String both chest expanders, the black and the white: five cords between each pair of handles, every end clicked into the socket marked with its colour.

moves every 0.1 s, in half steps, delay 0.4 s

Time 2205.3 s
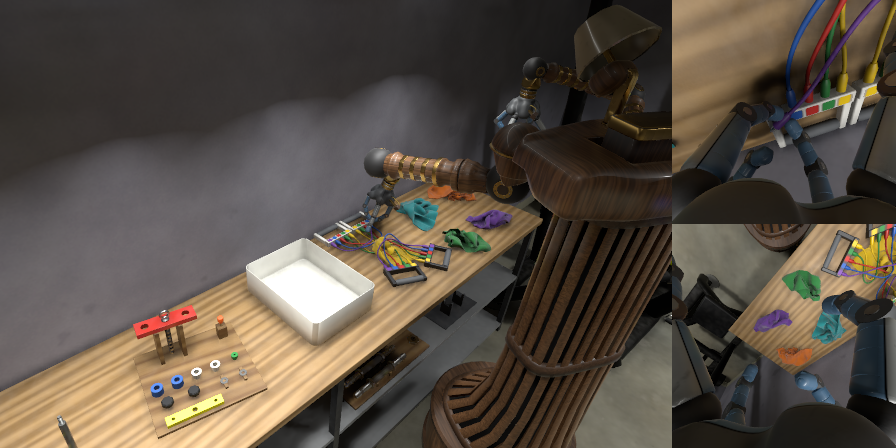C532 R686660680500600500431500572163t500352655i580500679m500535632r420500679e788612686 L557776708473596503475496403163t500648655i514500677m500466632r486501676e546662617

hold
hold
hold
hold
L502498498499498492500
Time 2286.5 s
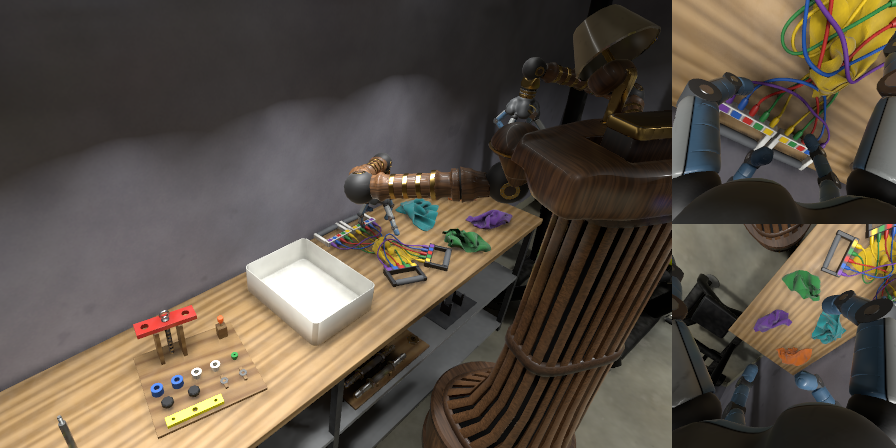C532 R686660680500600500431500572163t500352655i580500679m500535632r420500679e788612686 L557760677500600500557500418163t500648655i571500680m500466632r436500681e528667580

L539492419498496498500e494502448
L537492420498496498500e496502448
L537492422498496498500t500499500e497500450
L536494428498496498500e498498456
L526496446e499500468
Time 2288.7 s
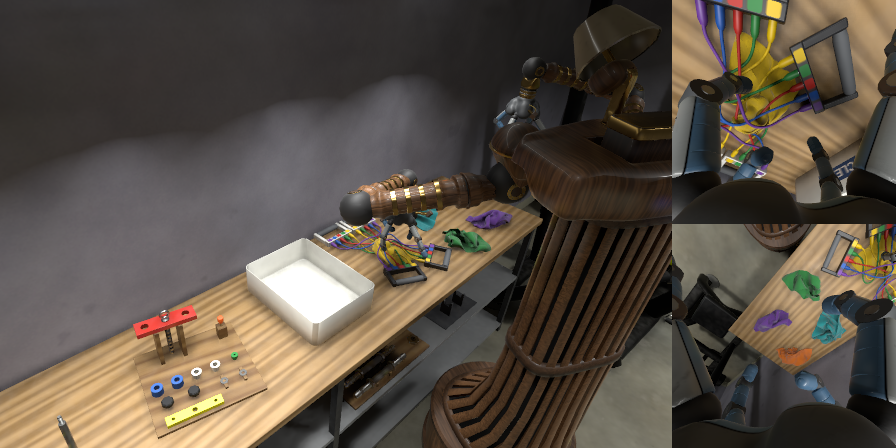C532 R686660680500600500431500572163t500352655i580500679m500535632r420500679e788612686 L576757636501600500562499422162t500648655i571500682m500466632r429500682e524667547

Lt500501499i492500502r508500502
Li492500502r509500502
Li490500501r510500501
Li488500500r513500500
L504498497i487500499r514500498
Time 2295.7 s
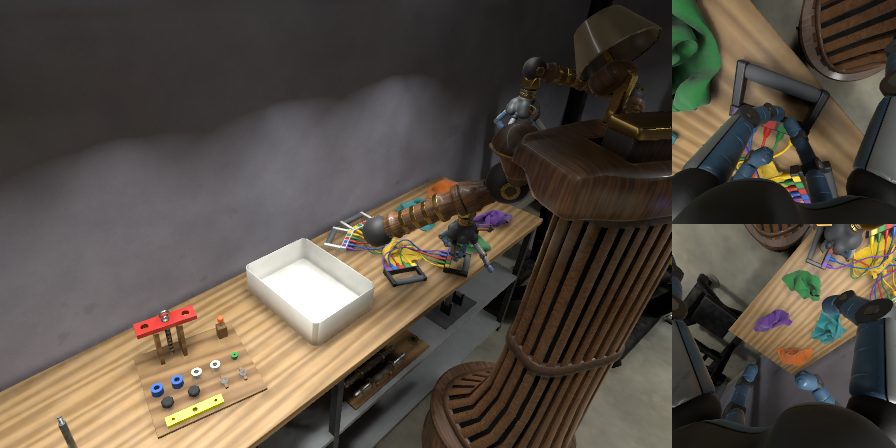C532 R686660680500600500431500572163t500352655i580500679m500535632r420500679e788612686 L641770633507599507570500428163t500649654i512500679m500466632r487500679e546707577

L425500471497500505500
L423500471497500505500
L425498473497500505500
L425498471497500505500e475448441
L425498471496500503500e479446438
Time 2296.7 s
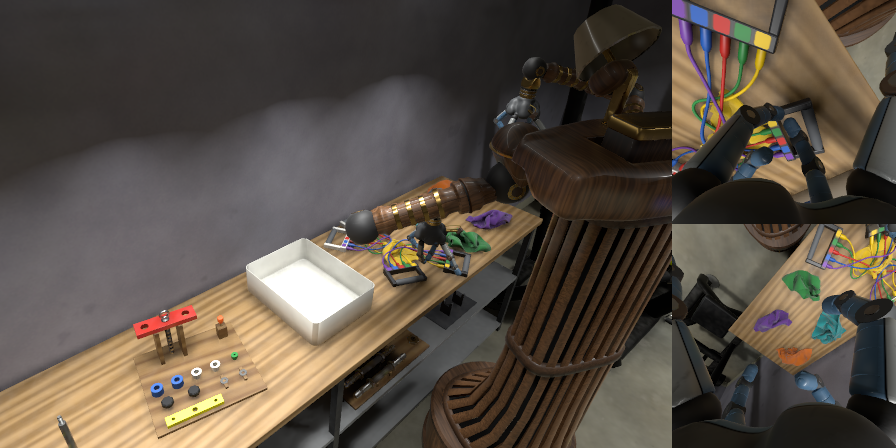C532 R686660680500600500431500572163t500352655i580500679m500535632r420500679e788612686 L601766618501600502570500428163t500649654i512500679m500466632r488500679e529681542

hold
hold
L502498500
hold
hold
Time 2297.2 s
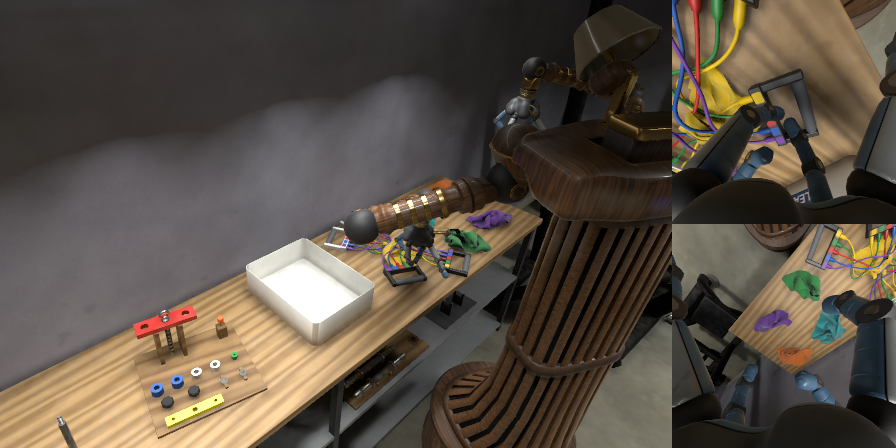C532 R686660680500600500431500572163t500352655i580500679m500535632r420500679e788612686 L591766615500600501570501428163t500649654i512500679m500466632r488500679e528675534

hold
L502510498
L502526498
L502538500
L502544500
L504540497
L502532498500500500500
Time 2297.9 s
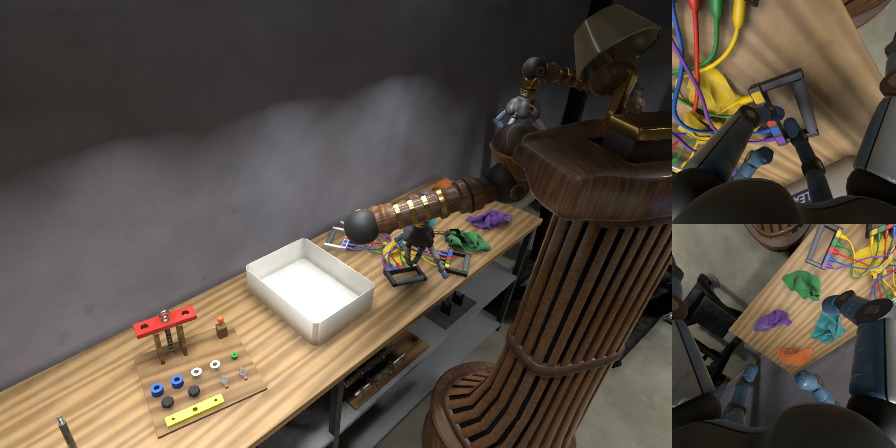C532 R686660680500600500431500572163t500352655i580500679m500535632r420500679e787612686 L591767615500600501570501428163t500649654i512500679m500466632r488500679e528676534

L504526497
L508520499e502508512
L514510498e502508514
L519502495
L523502493i505502502
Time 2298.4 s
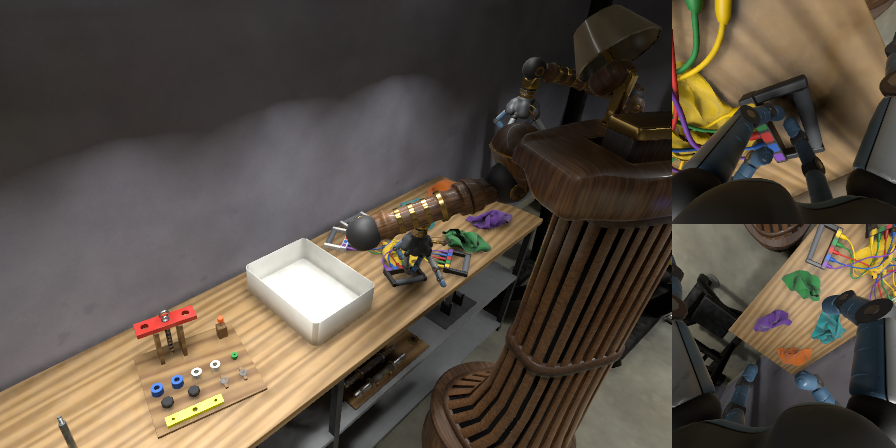C532 R686660680500600500431500572163t500352655i580500679m500535632r420500679e787612686 L591778615500600500570500428163t500649654i512500679m500466632r488500679e530682534

L523500491i508504503
L522500487i511506504
L522502485i512507505
L519502481i510507504
L517502475i507506503
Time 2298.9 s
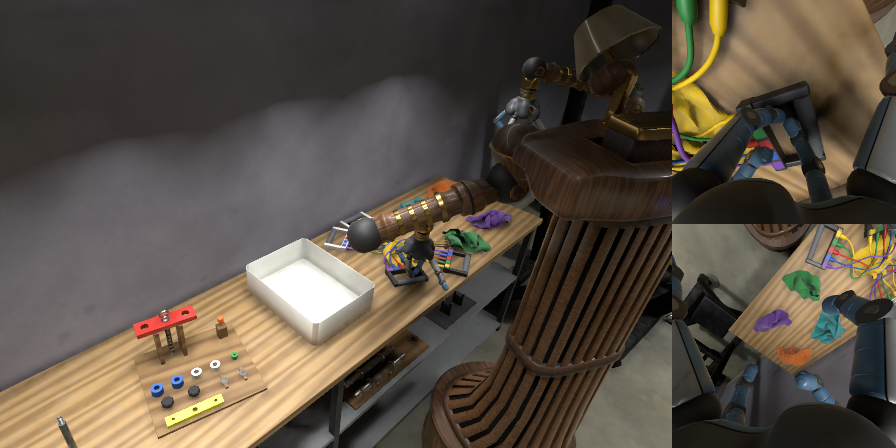C532 R686660680500600500430500572163t500352655i580500679m500535632r420500679e787612686 L594781614500600501570500429163t500649654i509498678m500466632r488500679e531684535

L512504472i501504501
L508504473i494500499
L506502471i489496496
L504502469i487493495r499502501
L502500469i491494495r498503501
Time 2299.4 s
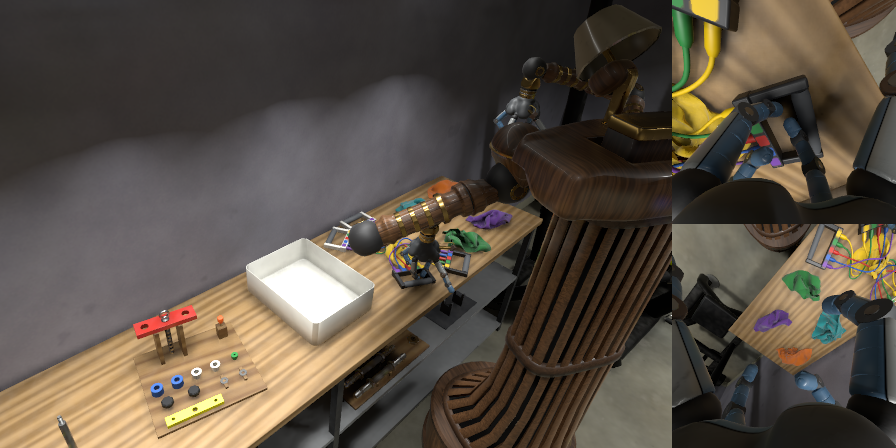C532 R686660680500600500431500572163t500352655i580500679m500535632r420500679e787612686 L599781610500600501570501429163t500649654i519504681m500466632r488500679e532686533

L500498472i500499499r497504502
L500498472i505502501r496504502
L498498472i506503502r497502501
L494500473r498500500
L494500475i502501501r499498499
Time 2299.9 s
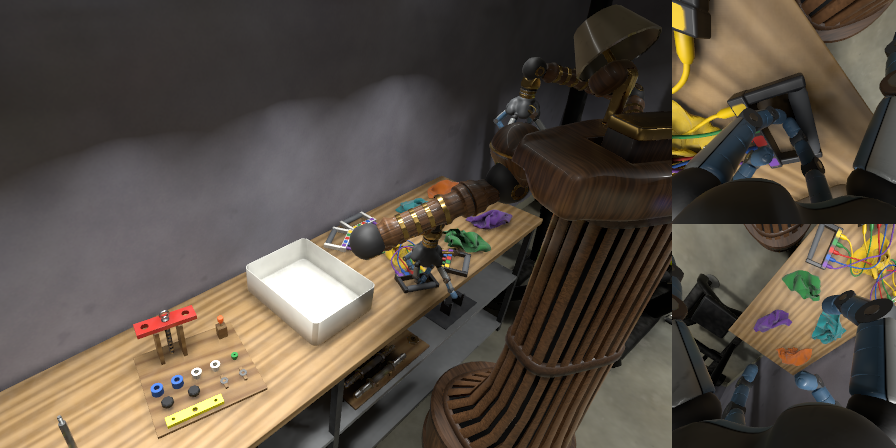C532 R686660680500600500431500572163t500352655i580500679m500535632r420500679e788612686 L600781603500600501570501429163t500649654i506498677m500466632r488500679e532685528

L492498475i501500501r499497499
L492498473r500497500
L494500473
L492500473r500501502e498476484
L490500475r499504502e493470493
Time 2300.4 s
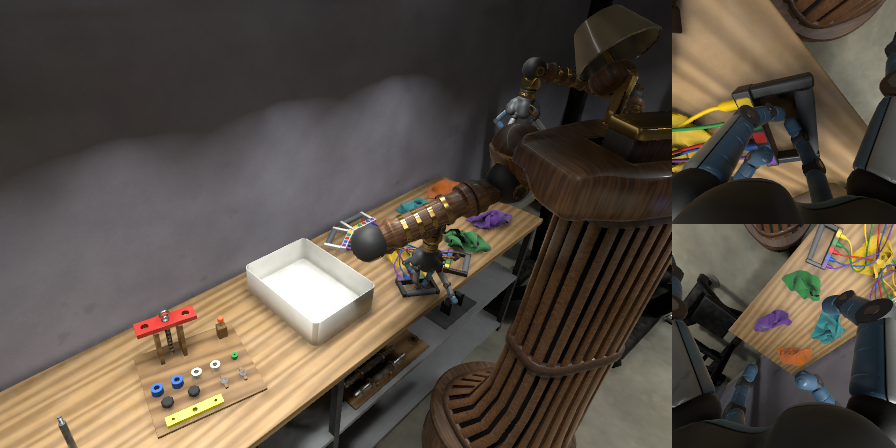C532 R686660680500600500431500572163t500352655i580500679m500535632r420500679e788612686 L599781596500600500570501428163t500649654i512500678m500466632r487501679e533681521

L493500477r498507503e490466498
L491500477r495509503e490466501
L491498477r492509503e490464499
L491498479r490506503e495472495
L491500479r492501501
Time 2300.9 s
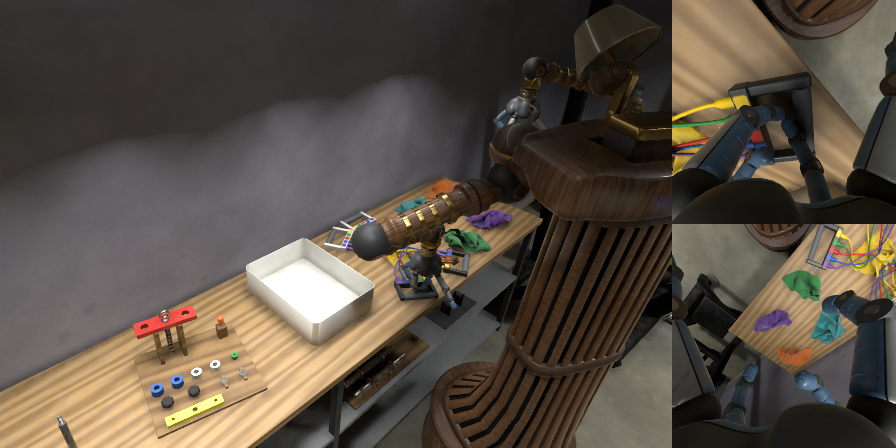C532 R686660680500600500431500572163t500352655i580500679m500535632r420500679e787612686 L596781589500600500570501428163t500649654i512500679m500466632r491498678e532673515

L491500479r492495501
L489500479i502499500r494491500
L491500483r496490501
L494500487i501500500r500492501
L497498490r506499499
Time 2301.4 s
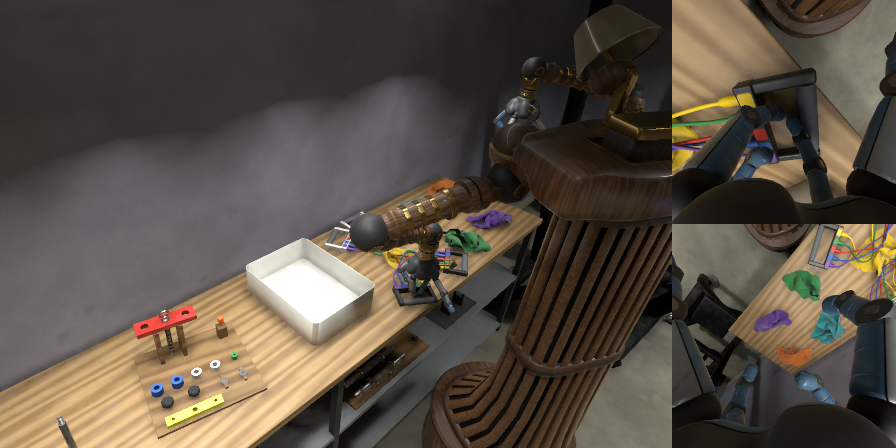C532 R686660680500600500431500572163t500352655i580500679m500535632r420500679e787612686 L593781583500600500570500428163t500649654i512500679m500466632r487504679e531665511

Li499500500r508507499
Li499500500r508513499
Lr507513499
Lr501513500
Lr495509501
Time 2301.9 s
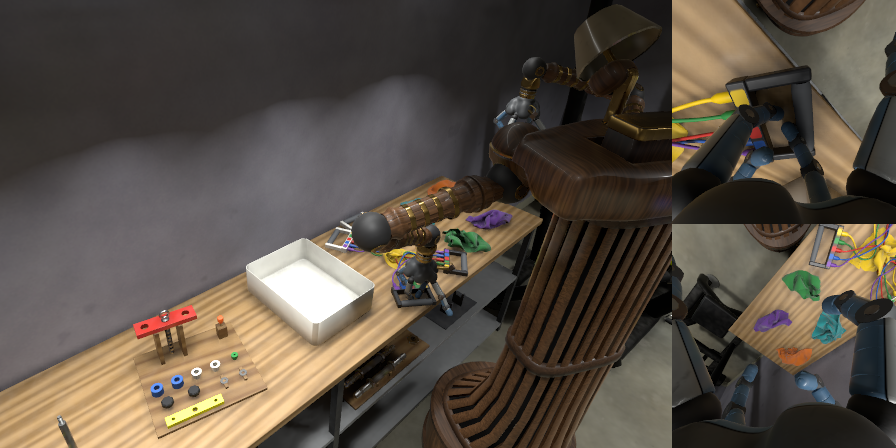C532 R686660680500600500431500572163t500352655i580500679m500535632r420500679e787612686 L590781580500600500570500428163t500649654i513500679m500466632r485492679e532663508

Lr492502501
Lr492493502
Lr492487501
Lr490487503
L502500500r495492502
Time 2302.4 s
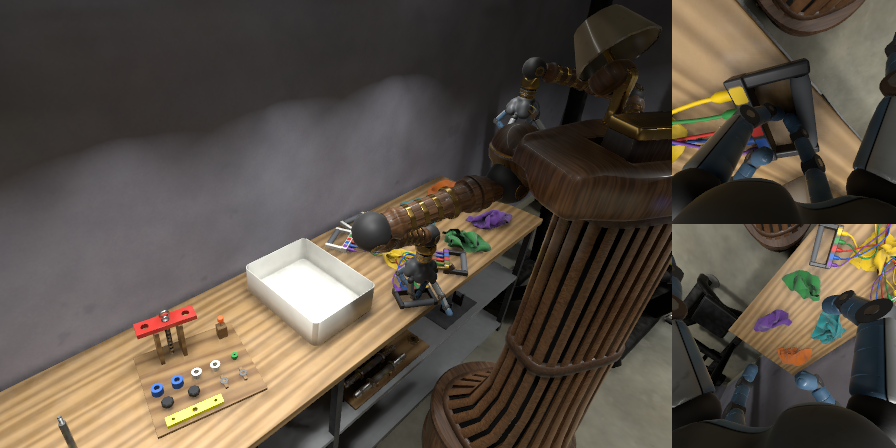C532 R686660680500600500431500572163t500352655i580500679m500535632r420500679e788612686 L590781580500600500570500429163t500649654i512500679m500466632r494508677e532662508

Lr501501501
Lr505506500
L496500501r508511498
L488498500r509513497
L482498501r508512497
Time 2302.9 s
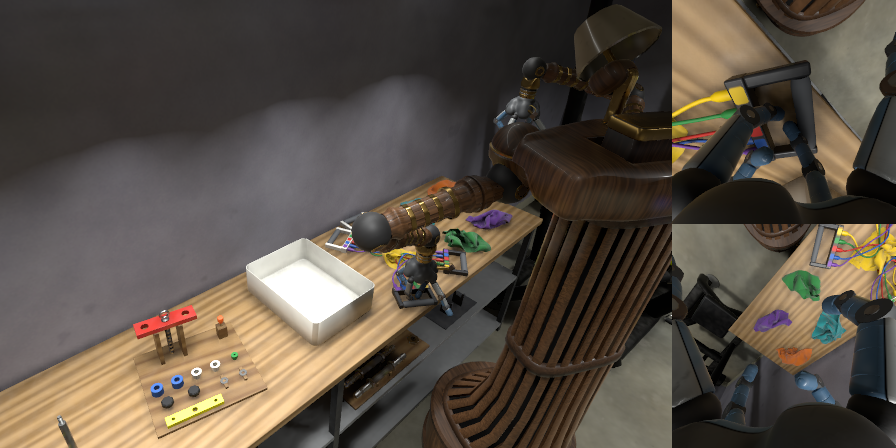C532 R686660680500600500430500572163t500352655i580500679m500535632r420500679e787612686 L590781580500600500570500429163t500649654i512500679m500466632r483494679e532663508

L478498501r504506498
L476498502r497497501
L476498502r494492502
L476498502r494492502
L478498503
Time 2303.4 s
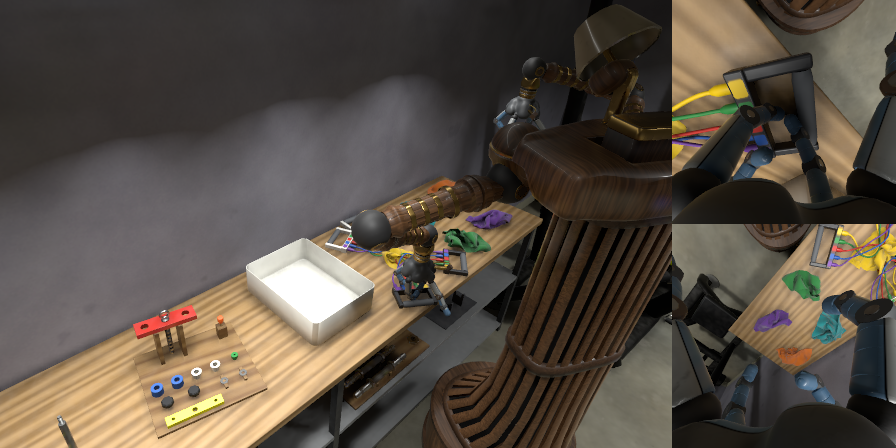C532 R686660680500600500431500572163t500352655i580500679m500535632r420500679e787612686 L588781580500600500570500429163t500649654i512500679m500466632r493508677e532660508

L481500505r498497501
L481500505r496497502
L481498507r494497503
L481500507i501500501r493497503
L484500504i501499501r493499503
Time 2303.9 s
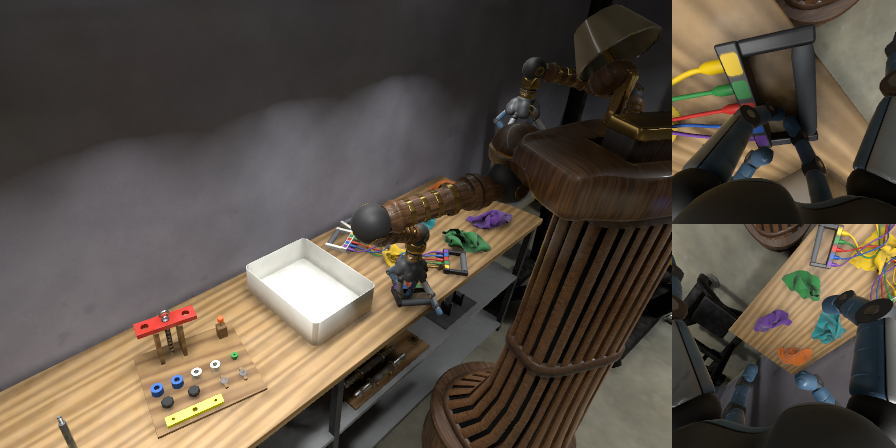C532 R686660680500600500431500572163t500352655i580500679m500535632r420500679e788612686 L580781581500600500570500429163t500649654i512500679m500466632r490501678e531655508

L492498501i502499501r495501502
L502490498i503498501r496503502
L508478497e497484508
L510464497i499500499r506503497
L506452497r506501497
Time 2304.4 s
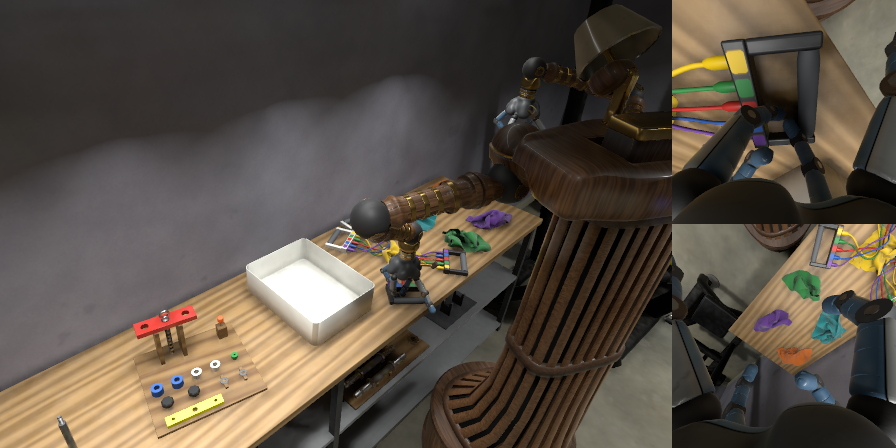C532 R686660680500600500431500572163t500352655i580500679m500535632r420500679e787612686 L575781583500600500570500429163t500649654i512501679m500466632r487498680e530652509

L504446499r504499498
L505448503
L515458522
L529468546
L540482563e474530581
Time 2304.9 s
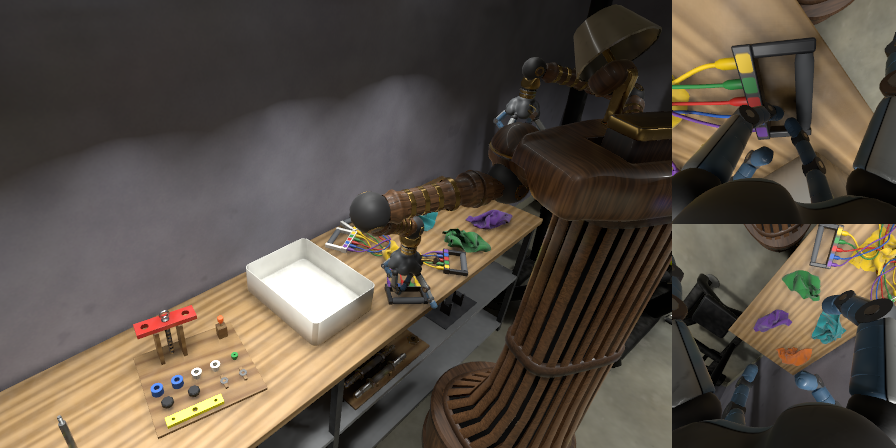C532 R686660680500600500430500572163t500352655i580500679m500535632r420500679e788612686 L576774582500600500570500429163t500649654i513499679m500466632r488501679e530646508

L545494572e474546599
L547500574e479552602
L547500574e485550601
L547498572e493546604
L547498572
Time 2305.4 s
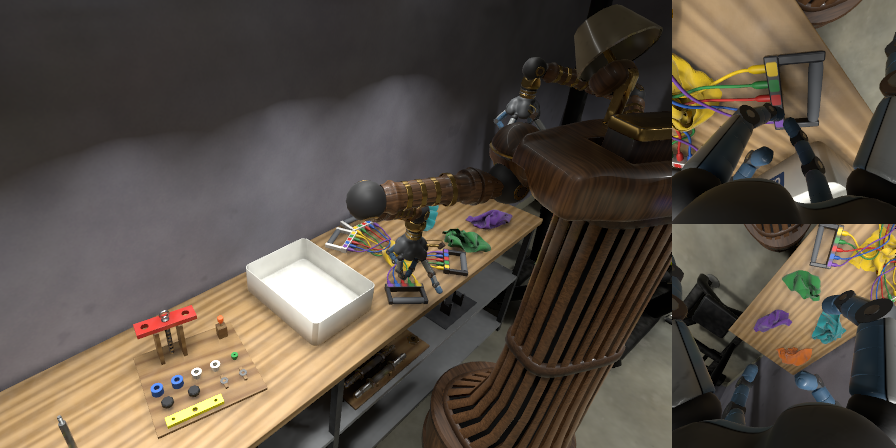C532 R686660680500600500431500572163t500352655i580500679m500535632r420500679e787612686 L582763594500600500570500429163t500649654i512500679m500466632r488500679e525646524

L545498570
L542498567
L534498552
L523498531
L512500512
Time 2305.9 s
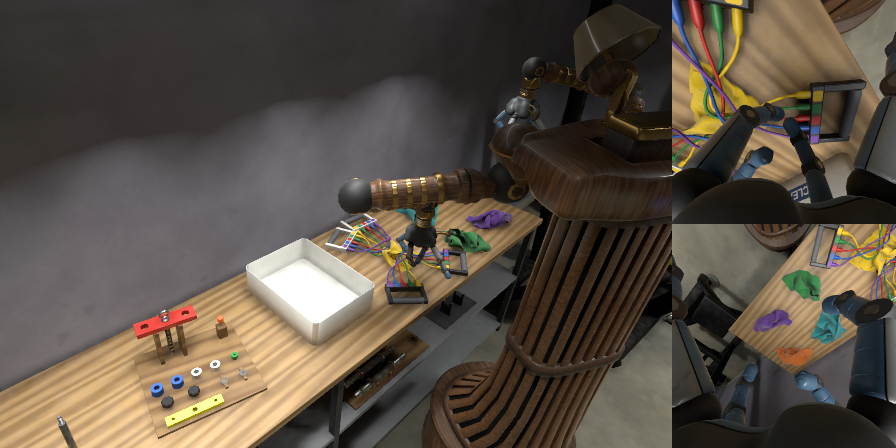C532 R686660680500600500431500572163t500352655i580500679m500535632r420500679e787612686 L595764614500600500570500429163t500649654i512500679m500466632r488500679e523659551

L504498501
hold
hold
hold
L502500500
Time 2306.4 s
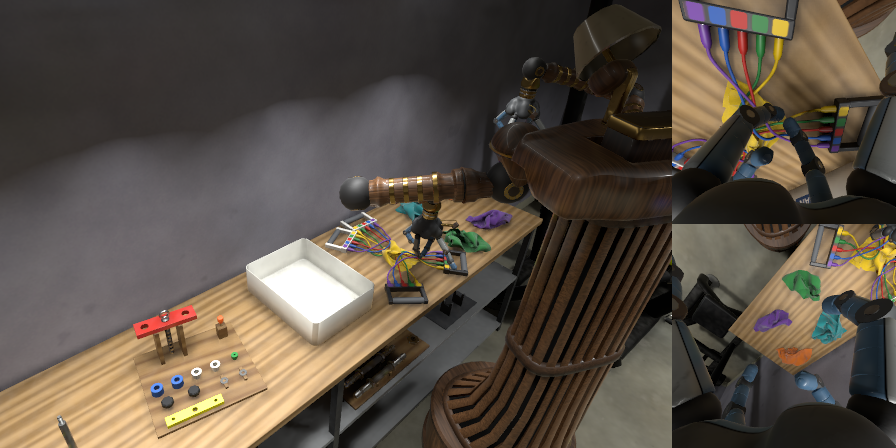C532 R686660680500600500431500572163t500352655i580500679m500535632r420500679e787612686 L601764625500600500570500429163t500649654i512500679m500466632r488500679e524663561

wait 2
L502498498i508500501r492500501
hold
Li508500501r492500501
Li505500500r494500500
hold
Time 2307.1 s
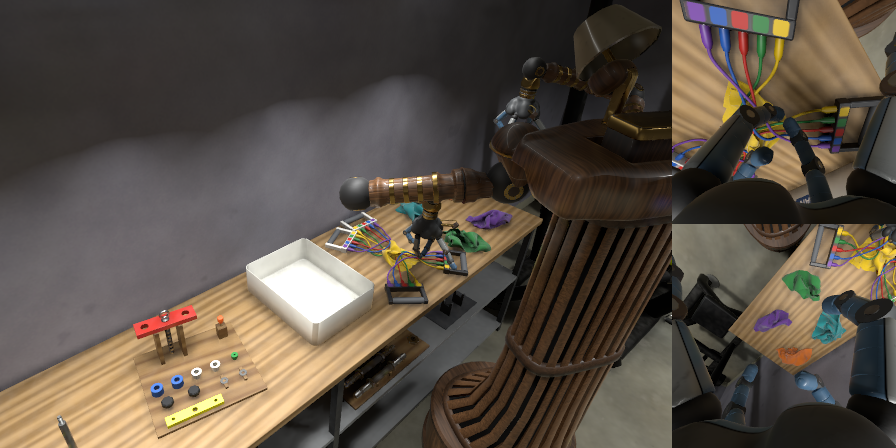C532 R686660680500600500431500572163t500352655i580500679m500535632r420500679e788612686 L601764625500600500570500429163t500649654i512500679m500466632r488500679e524663561

hold
hold
hold
hold
L496510503
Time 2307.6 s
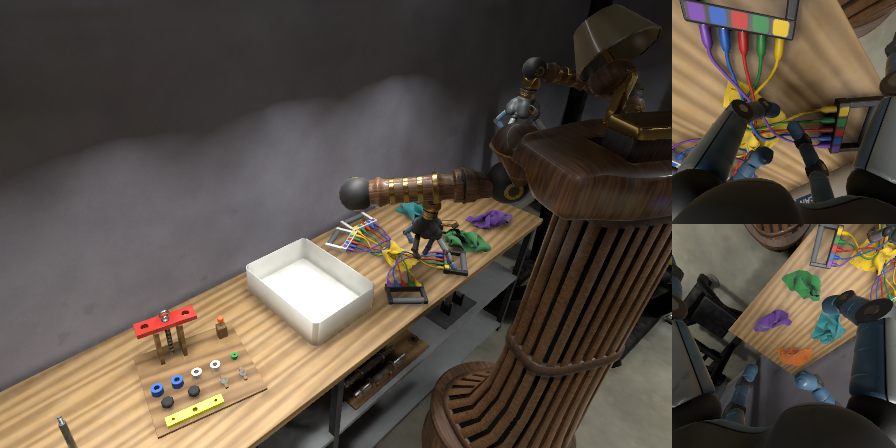C532 R686660680500600500431500572163t500352655i580500679m500535632r420500679e788612686 L601764625500600500570500429163t500649654i521500679m500466632r479500679e524663561

L491524507e501504508
L486538512
L482546517
L481544519
L482538517
L484528515
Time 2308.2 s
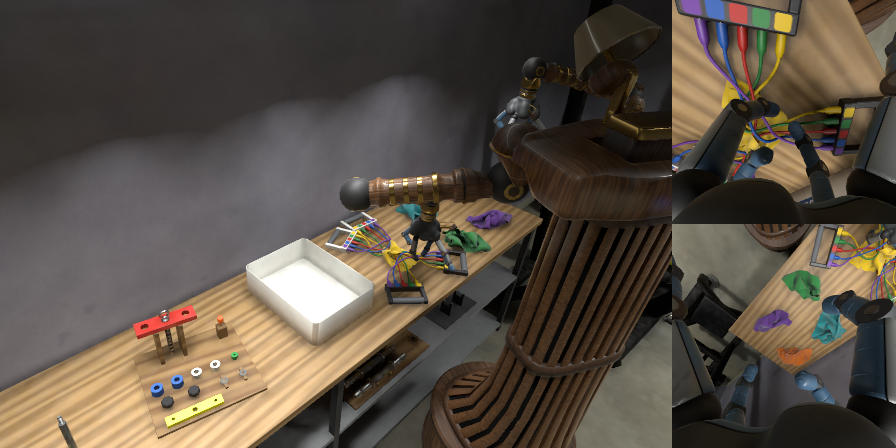C532 R686660680500600500431500572163t500352655i580500679m500535632r420500679e788612686 L599768626500600500570500429163t500649654i522500679m500466632r478500679e524664562

L488518514
L491514509
L493514505
L496512503
L498510502
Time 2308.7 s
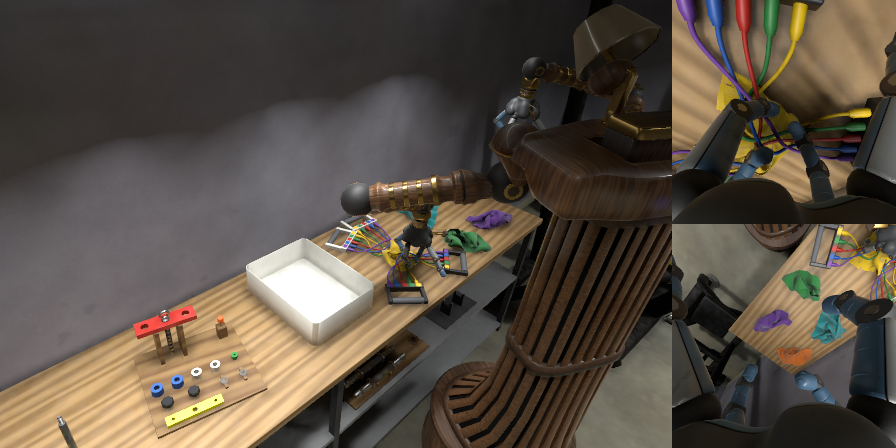C532 R686660680500600500431500572163t500352655i580500679m500535632r420500679e788612686 L594778631500600500570500428163t500649654i522500679m500466632r478500679e526669562

L500508500
Li501500500
hold
hold
Li488500496r512498496
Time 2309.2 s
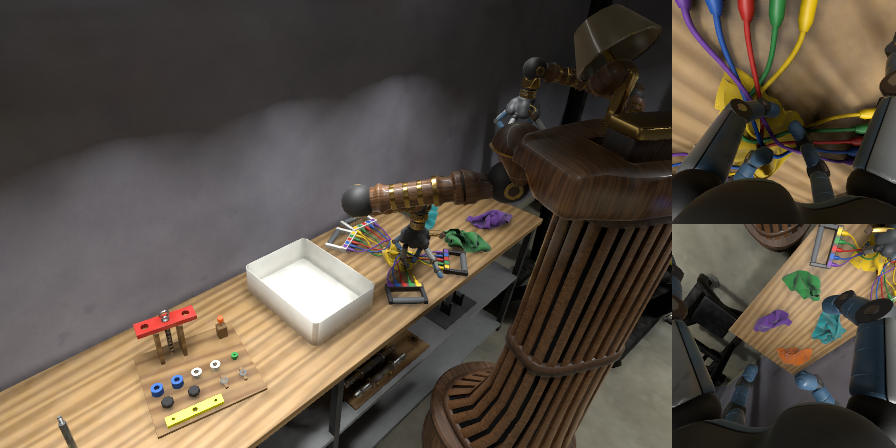C532 R686660680500600500430500572163t500352655i580500679m500535632r420500679e788612686 L592781632500600500570500429163t500649654i521500679m500466632r479502678e526671563

Li484500491r516498492
Li484500491r516498491
Li485500490r515499491
Li487500492r513500492
Lr513500492
Lr513500492
Lr514500491
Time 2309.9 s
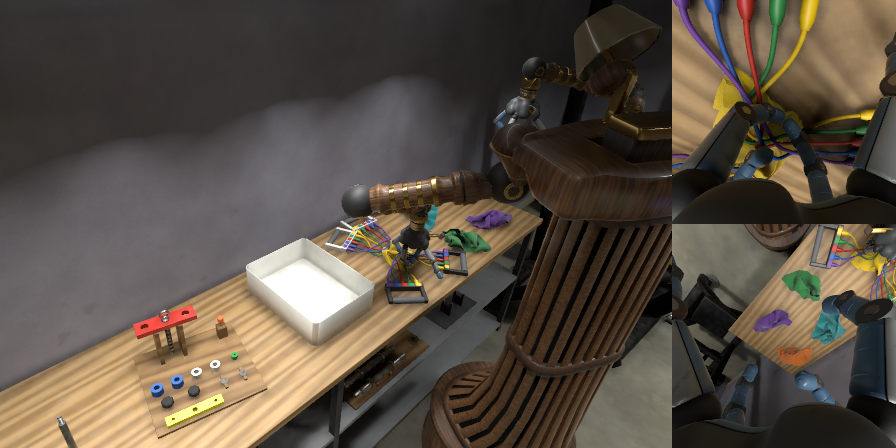C532 R686660680500600500431500572163t500352655i580500679m500535632r420500679e788612686 L592782633500600500570500428163t500649654i510500673m500466632r491500673e526671563

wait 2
L505494495
L511490490
L514490486e501496508
L518494483
L520496483
L520498483
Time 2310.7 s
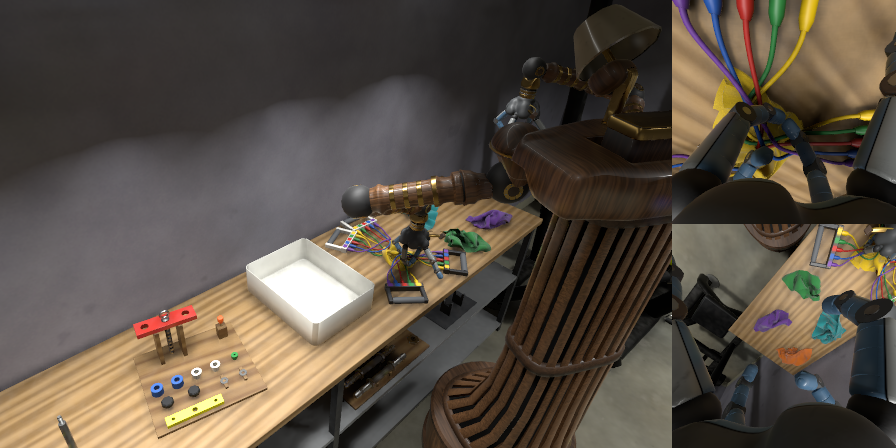C532 R686660680500600500431500572163t500352655i580500679m500535632r420500679e788612686 L593782632500600500570500429163t500649654i510500673m500466632r492500673e526671563

L522498483
L521498481
L521500481
L521500481
L519498481
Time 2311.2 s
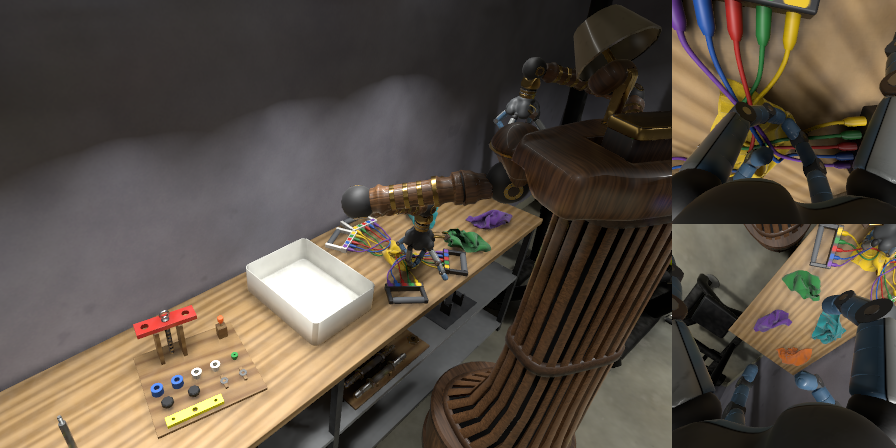C532 R686660680500600500431500572163t500352655i580500679m500535632r420500679e788612686 L597780628500600500570500429163t500649654i510500673m500466632r492500673e526671562

L520498483
L522498483
L521500481e503506508
L518500483
L514498488
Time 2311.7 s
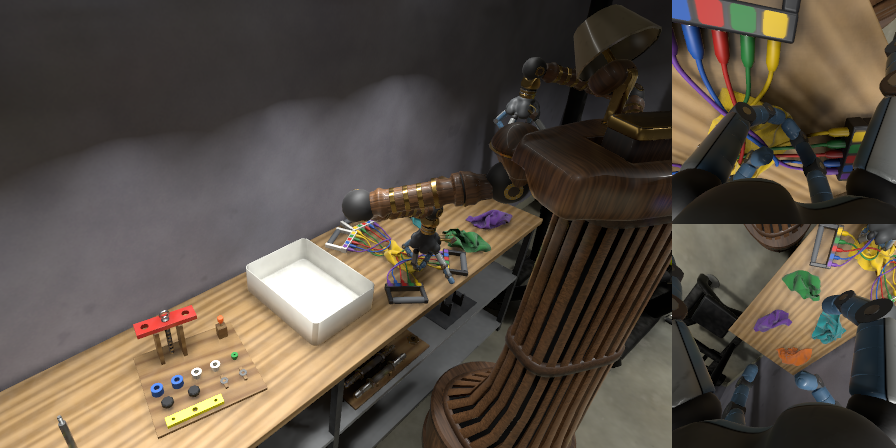C532 R686660680500600500431500572163t500352655i580500679m500535632r420500679e788612686 L602780623500600500570500429163t500649654i510500673m500466632r492500673e527674561

L509498491
hold
hold
hold
hold
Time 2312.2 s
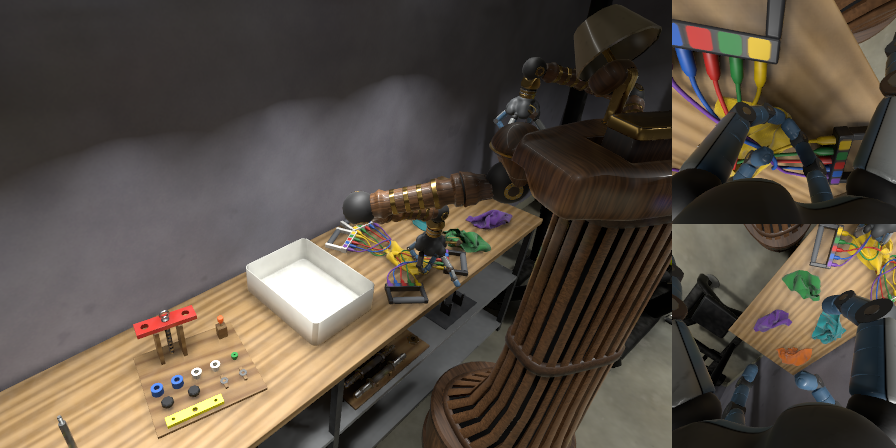C532 R686660680500600500431500572163t500352655i580500679m500535632r420500679e788612686 L607780619500600500570500429163t500649654i510499673m500466632r492500673e527676561

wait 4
L507500493
L514500488
L518498483
L519498481
L521500481
L519500481r514501491
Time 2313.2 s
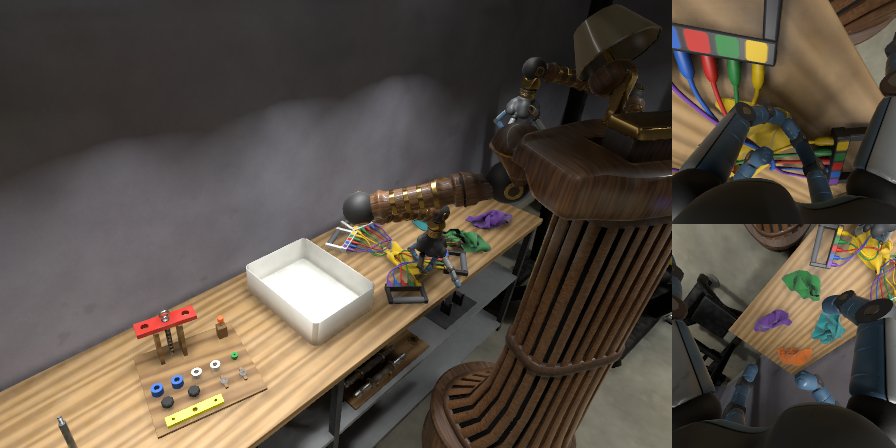C532 R686660680500600500431500572163t500352655i580500679m500535632r420500679e788612686 L607780618500600500570500429163t500649654i510499673m500466632r492499673e528676561

L519500479
L521500479
L521498481
L521498479e503508510
L521500479
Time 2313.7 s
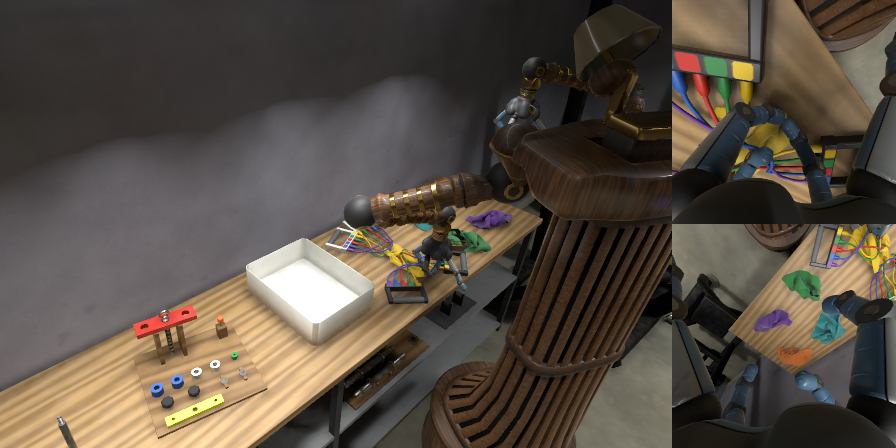C532 R686660680500600500431500572163t500352655i580500679m500535632r420500679e788612686 L612781614500600500570500429163t500649654i510499673m500466632r492499672e529679560

L521500481
L519500481
L521500479
L521500479
L521498479
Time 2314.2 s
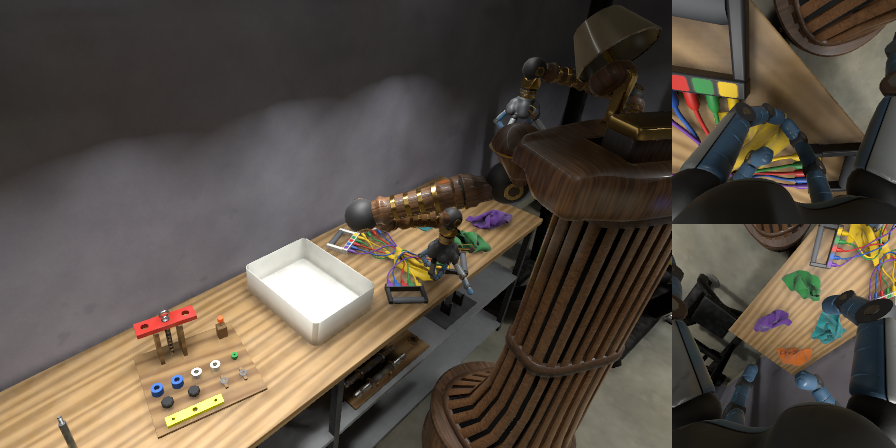C532 R686660680500600500431500572163t500352655i580500679m500535632r420500679e788612686 L617781609500600500570500429163t500649654i510499673m500466632r492499673e530682560

L517500481
L516500485
hold
hold
L502500498
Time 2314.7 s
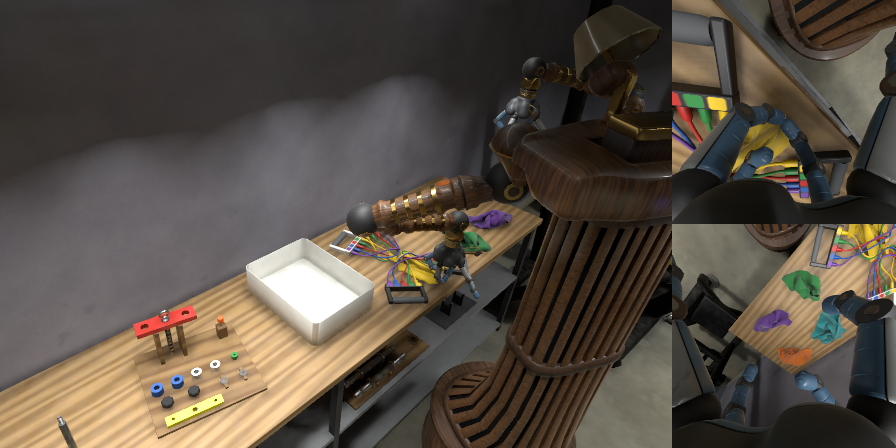C532 R686660680500600500431500572163t500352655i580500679m500535632r420500679e787612686 L622781604500600500570500429163t500649654i510498673m500466632r492499673e531686560

hold
hold
hold
hold
L507498495500504500500
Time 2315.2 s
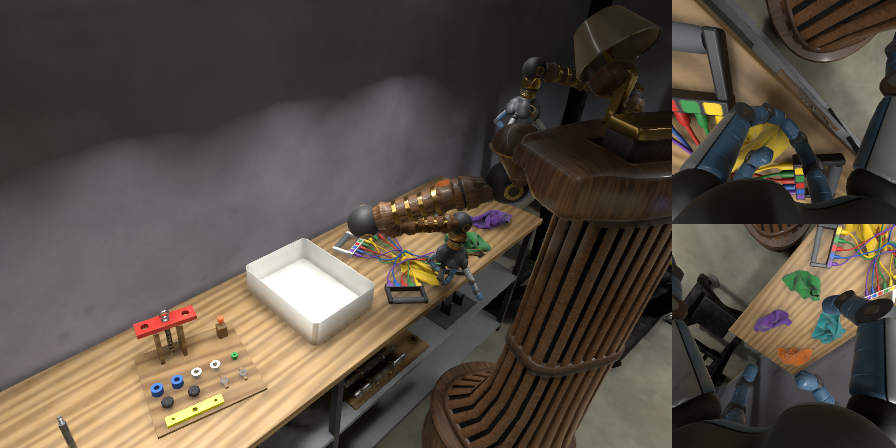C532 R686660680500600500431500572163t500352655i580500679m500535632r420500679e787612686 L624781602500600500570500429163t500649654i510499673m500466632r492499673e532688560

L515498492500510500500
L521498489500514500500
L523498489500516500500
L525498488500518500500
L525498488500518500500
L525496488500516500500
L524496486500516500500
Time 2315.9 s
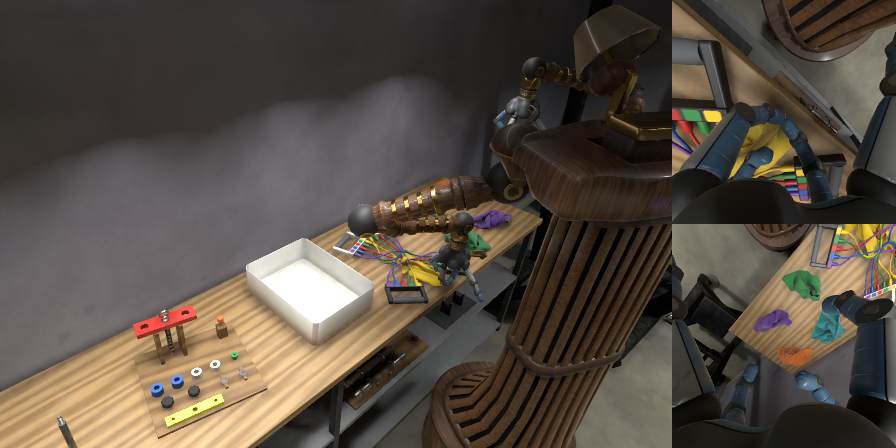C532 R686660680500600500431500572163t500352655i580500679m500535632r420500679e787612686 L626781601500600500565500424163t500649654i510499673m500466632r492499673e532688563

L524498486500518500500e510500539
L523498489500518500500e512502539
L521498491498514500500e511506531
L517500493498510500500
L510500497
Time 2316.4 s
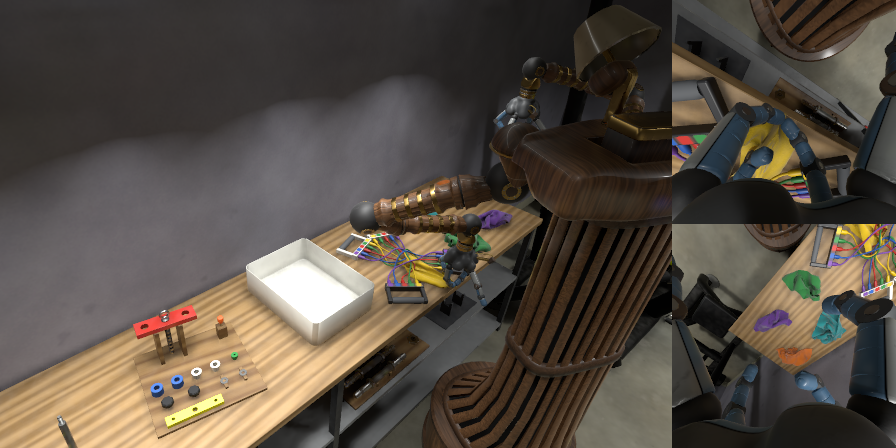C532 R686660680500600500431500572163t500352655i580500679m500535632r420500679e787612686 L632780598500600500552500414163t500649654i510499673m500466632r492499673e534690571

hold
L494498503502496500500
L487498510502492500500
L484500515500488500500
L482502517500484500500
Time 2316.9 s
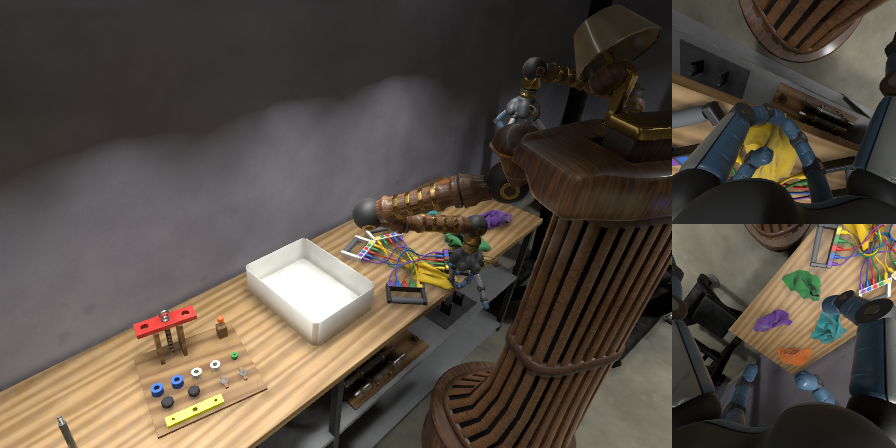C532 R686660680500600500431500572163t500352655i580500679m500535632r420500679e787612686 L637780596500600500541500409163t500649654i510499673m500466632r492499673e537691578

L480504517500484500500
L478504517500486500500
L478502517500486502500
L480502517500484502500
L482502517502486500500
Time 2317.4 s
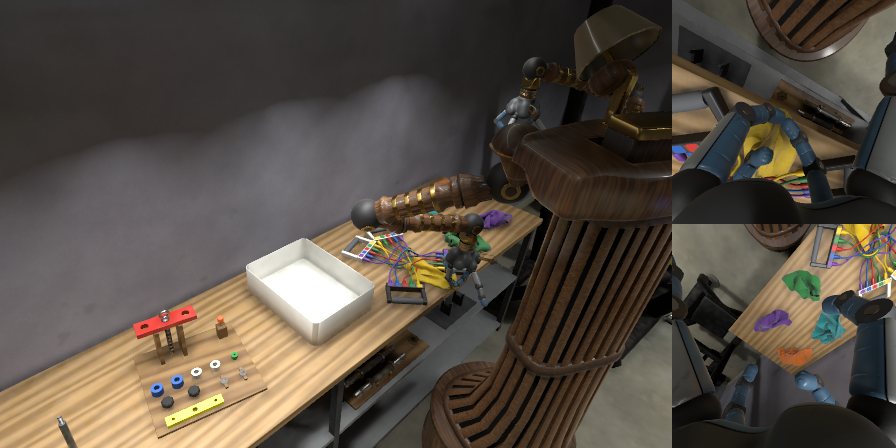C532 R686660680500600500431500572163t500352655i580500679m500535632r420500679e788612686 L633780599500600500550500413163t500649654i510500673m500466632r492500673e535690573

L486502512502490500500
L493500505500494500500
hold
hold
Li509500505r489500506
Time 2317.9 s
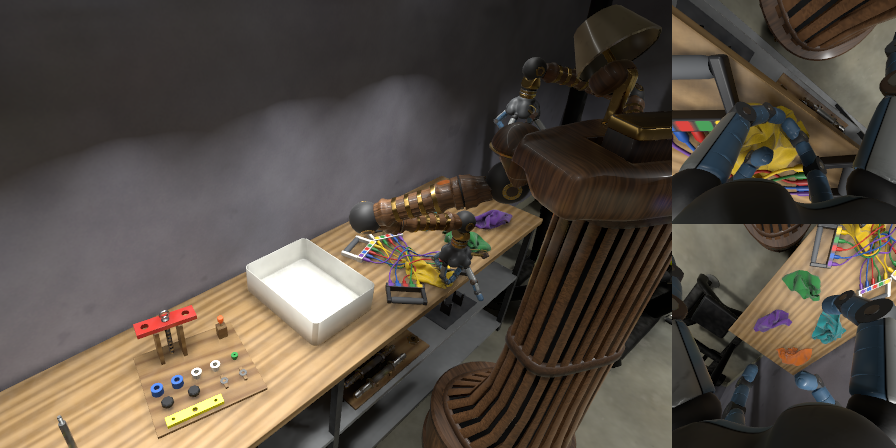C532 R686660680500600500431500572163t500352655i580500679m500535632r420500679e788612686 L627781605500600500561500421163t500649654i510500673m500466632r492500673e533689568

Li512500505r489500504
Li512500504
Li511500503r489500503
Li509500503r488500503
hold
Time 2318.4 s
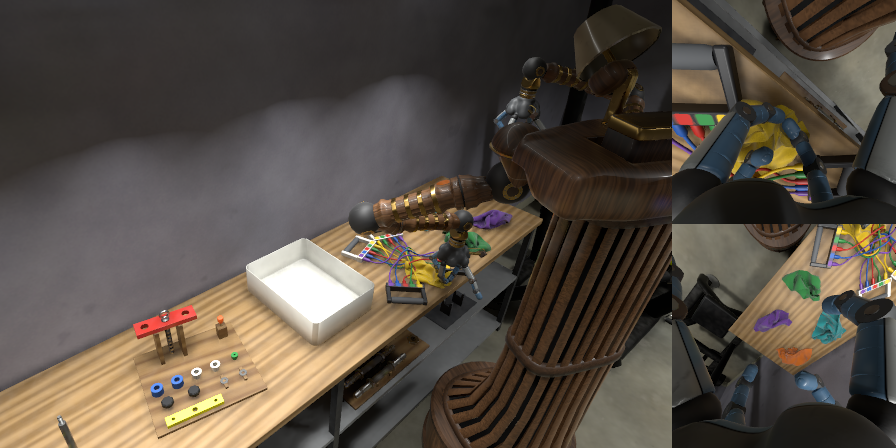C532 R686660680500600500431500572163t500352655i580500679m500535632r420500679e787612686 L626781606500600500563500423163t500649654i512500674m500466632r490500674e533689566

hold
hold
hold
L500492500
L502482500
